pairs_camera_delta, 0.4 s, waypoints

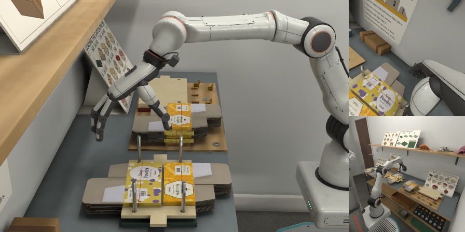R -111 43 1314, 10 94 34, -98 14 -10, 136, tips 22 -27 169, 30 160 170, 5 160 171, -18 161 166, -39 156 140. Base. Camera 759, 1 -91 -42

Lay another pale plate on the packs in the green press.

position x=+11 y=-39 z=+87 rotation rx=-0.4 ry=-0.2 rz=+0.0 thumb thumb_x=+0 thumb_y=-15 thumb_z=-9 index index_x=+0 index_y=+13 index_z=-11 middle middle_x=+0 middle_y=+13 middle_z=-11 ring ring_x=+1 ring_y=+13 ring_z=-10 little little_x=-2 little_y=+14 little_z=-13 | base forward=+0 left=+0 turn_left=+0.0
